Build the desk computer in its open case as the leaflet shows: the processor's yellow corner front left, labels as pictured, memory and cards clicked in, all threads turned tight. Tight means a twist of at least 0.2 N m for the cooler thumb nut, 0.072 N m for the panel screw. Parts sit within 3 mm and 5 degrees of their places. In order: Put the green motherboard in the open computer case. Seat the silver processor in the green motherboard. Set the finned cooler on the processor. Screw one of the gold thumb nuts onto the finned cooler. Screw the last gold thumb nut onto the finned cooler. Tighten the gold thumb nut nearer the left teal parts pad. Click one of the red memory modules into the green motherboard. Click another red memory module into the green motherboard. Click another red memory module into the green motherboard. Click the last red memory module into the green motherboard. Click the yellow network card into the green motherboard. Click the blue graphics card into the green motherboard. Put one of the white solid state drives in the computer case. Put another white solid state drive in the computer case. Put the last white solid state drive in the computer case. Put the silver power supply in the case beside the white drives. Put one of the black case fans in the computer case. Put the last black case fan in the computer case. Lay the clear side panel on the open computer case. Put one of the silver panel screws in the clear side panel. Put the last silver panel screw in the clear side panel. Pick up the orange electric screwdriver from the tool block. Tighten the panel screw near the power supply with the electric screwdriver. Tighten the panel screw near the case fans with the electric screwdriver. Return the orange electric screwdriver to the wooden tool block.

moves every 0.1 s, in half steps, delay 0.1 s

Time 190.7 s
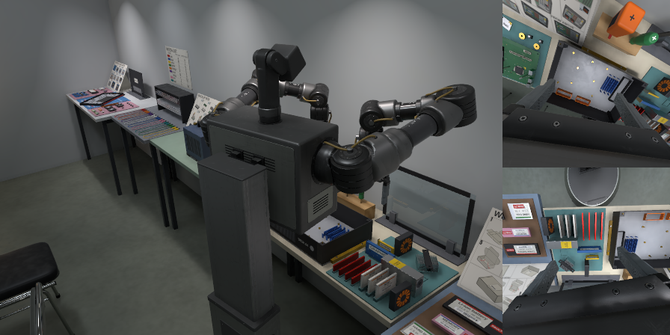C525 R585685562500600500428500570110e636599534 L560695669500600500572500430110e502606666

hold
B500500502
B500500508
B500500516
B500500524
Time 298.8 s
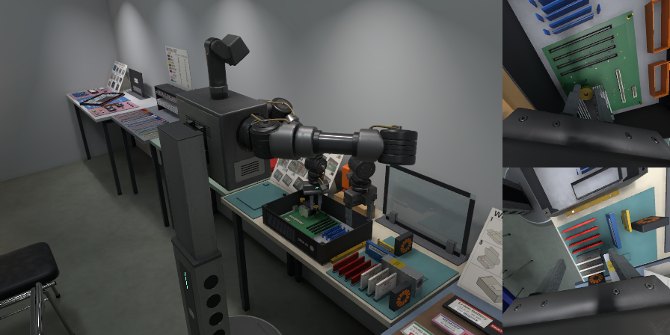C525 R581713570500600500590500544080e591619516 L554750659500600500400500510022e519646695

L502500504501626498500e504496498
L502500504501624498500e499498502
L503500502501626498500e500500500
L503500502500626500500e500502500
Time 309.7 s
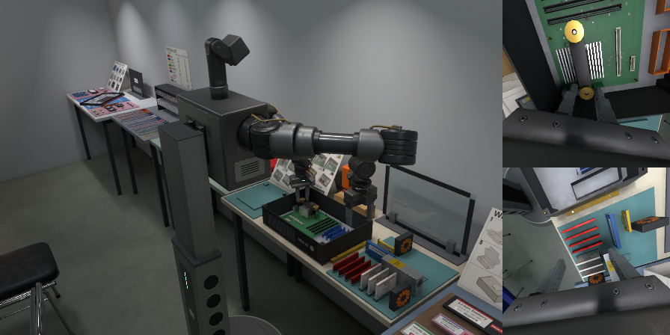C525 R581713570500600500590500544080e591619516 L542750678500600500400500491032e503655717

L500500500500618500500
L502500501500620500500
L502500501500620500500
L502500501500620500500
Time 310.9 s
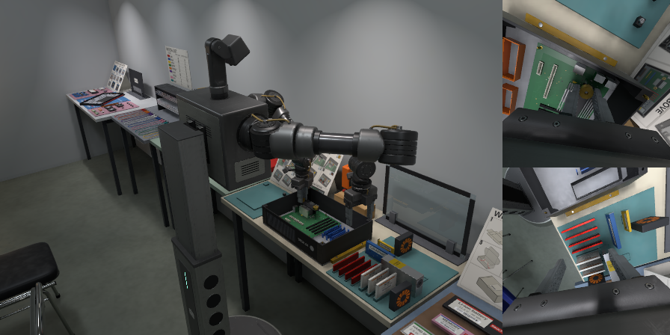C525 R581713570500600500590500544080e591619516 L541750678500600500576500565025e510641714

L501500503500614500500e499502502
L501500503500574500500
hold
hold
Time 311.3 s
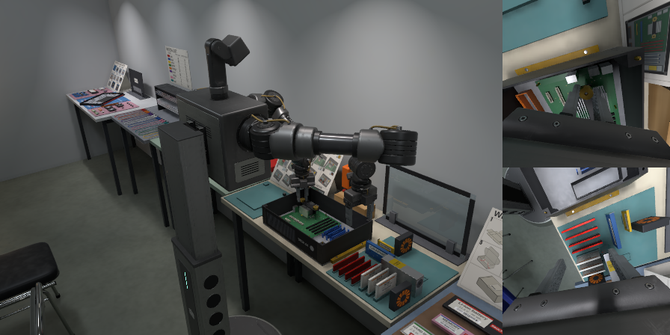C525 R581713570500600500590500544080e591620516 L541750678500600500600500507024e510641714

hold
L502500501500530500500
L502500501500554500500
L501500498500544500500
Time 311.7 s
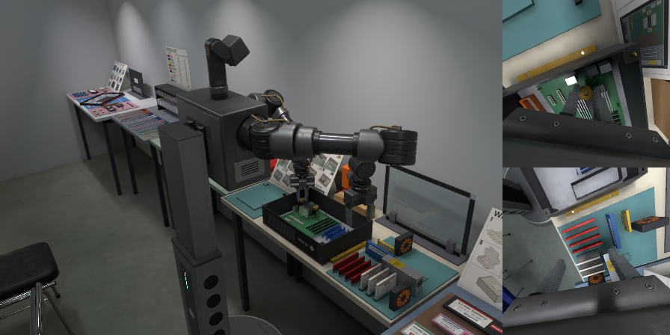C525 R581713570500600500590500544080e591620516 L541750678500600500599500488024e511640713

L500498500501520498500
hold
hold
hold
L500498500500528500500
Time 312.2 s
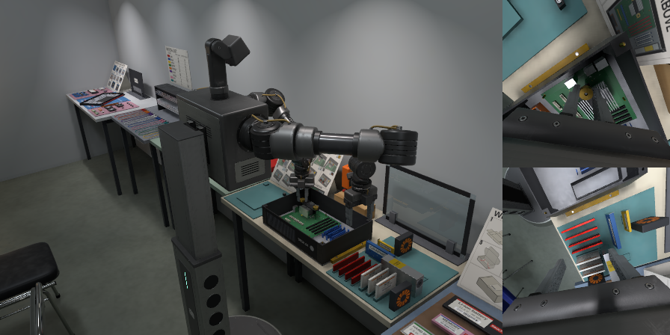C525 R581713570500600500590500544080e591620516 L541750678500600500598500480024e511639713

L500498500500552500500
L500500500500544500500
hold
L500500500500504500500
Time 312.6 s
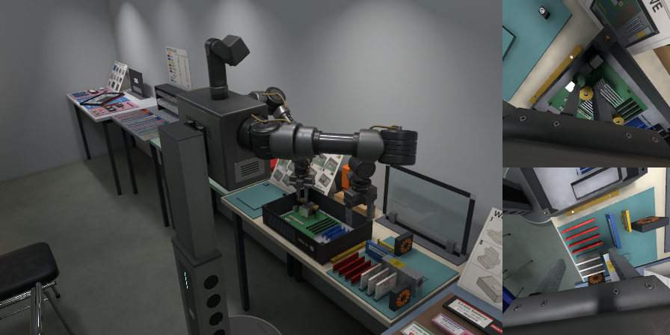C525 R581713570500600500590500544080e591620516 L541750678500600500590500456023e512637712

hold
hold
L500500500500456500511
L500500500500410500500
L500500500500386500500
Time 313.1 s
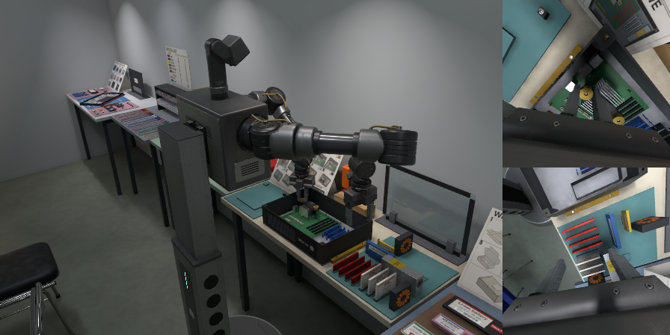C525 R581713570500600500590500544080e591620516 L541750678500600500593500464022e512638712

L500500500500386500500
L500500500500386500500
L500500500500386500500
L497500501500384500500
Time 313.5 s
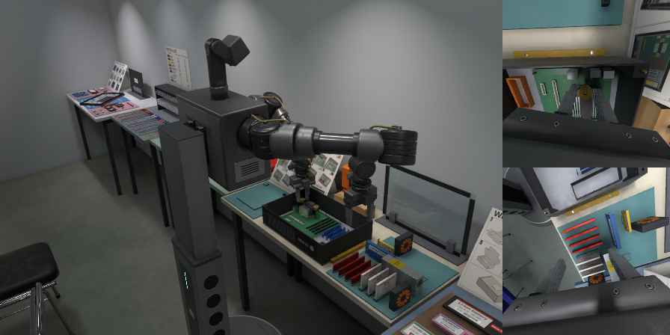C525 R581713570500600500590500544080e591620516 L542750678500600500591500542033e508644715

L498500499500386500500
L500500500500386500500
L500500500500402500479
L500500500500478500500
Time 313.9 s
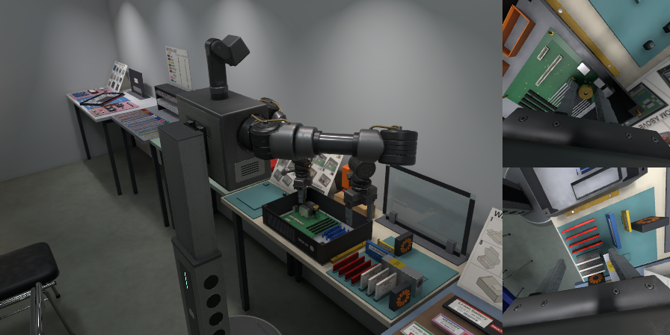C525 R581713570500600500590500544080e591620516 L542750678500600500532500595033e505651717

L500500500500562500500
L500500500501612498500
L501500503501622498500
L499500502500626500500
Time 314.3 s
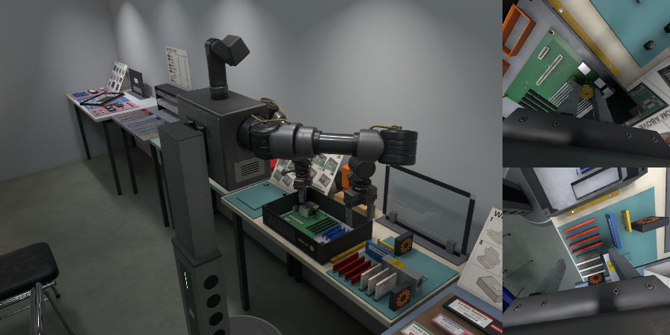C525 R581713570500600500590500544080e591620516 L542750678500600500559500581024e506648716

L501500503500626500500
L501500503500624500500
L502498501501616498500
L502498501500576500500
